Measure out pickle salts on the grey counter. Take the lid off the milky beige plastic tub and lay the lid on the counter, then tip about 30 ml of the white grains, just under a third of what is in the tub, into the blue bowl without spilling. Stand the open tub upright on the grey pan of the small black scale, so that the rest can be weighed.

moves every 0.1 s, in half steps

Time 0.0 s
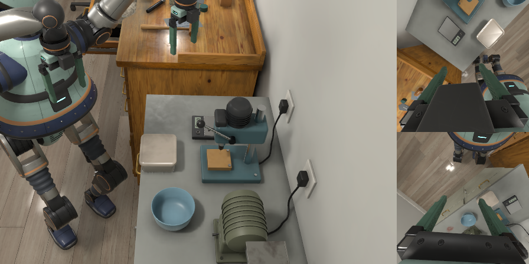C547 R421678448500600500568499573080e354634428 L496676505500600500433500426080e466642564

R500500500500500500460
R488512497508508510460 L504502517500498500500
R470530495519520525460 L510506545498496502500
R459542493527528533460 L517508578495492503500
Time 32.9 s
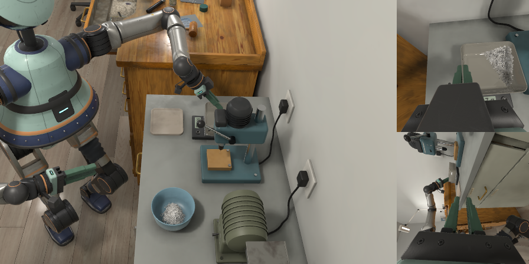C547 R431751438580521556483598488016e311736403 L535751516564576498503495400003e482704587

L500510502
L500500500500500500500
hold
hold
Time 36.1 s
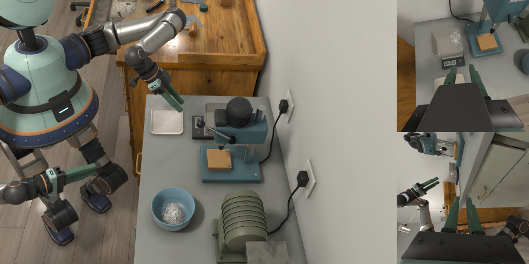C547 R431751438580521556482598488016e311736403 L497727486563577488490493401031e488689561

L470510389496518501500e500484410
L472510391496518501500e496492411
L472512387496518501500e492498410
L475514386496518501500e487502413
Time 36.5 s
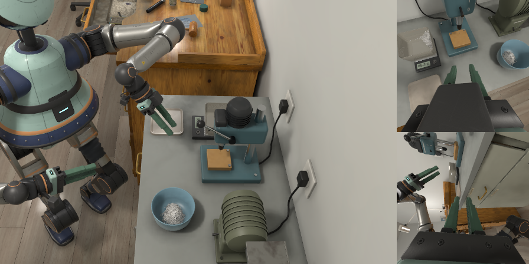C547 R431751438580521556482598488016e311735403 L491729462560577479478491403031e487686540

L486522390496520501500e486510425
L501532389496520501500e486518433
L516538395496520501500
L523542401496522499500
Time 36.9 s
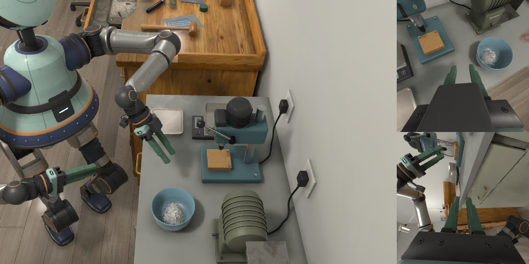C547 R431751438580521556482598488016e311736403 L491737438556577469464489407031e484690525

L524538413496520499500
L520532429496516499500
L516524446496512499500
L513516462496508499500
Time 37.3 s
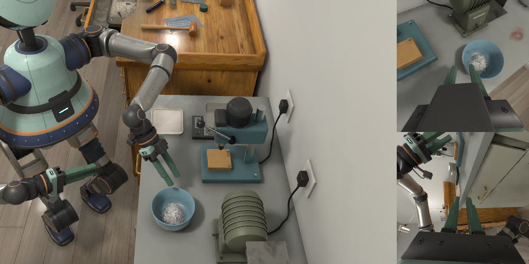C547 R431751438580521556482598488016e311736403 L495743423552576462454487412031e481696516

L509508479
hold
hold
hold
hold
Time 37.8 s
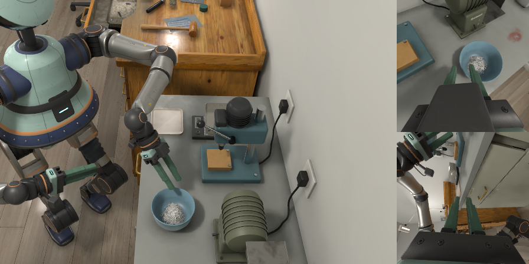C547 R431751438580521556483598488016e311736403 L496744422552576461454486413031e481697515

L513518495500500502500
L529536488498500502500e502516500
L535544483
L529538482
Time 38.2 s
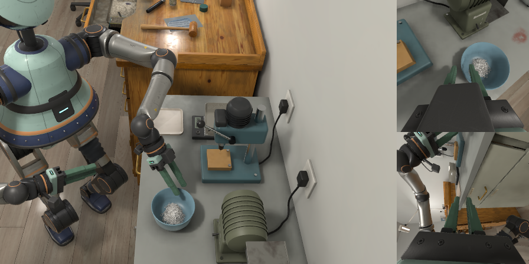C547 R431751438580521556482598488016e311736403 L500749420551576460454485413031e481700514

L520532484
L515524489
L508510494
hold
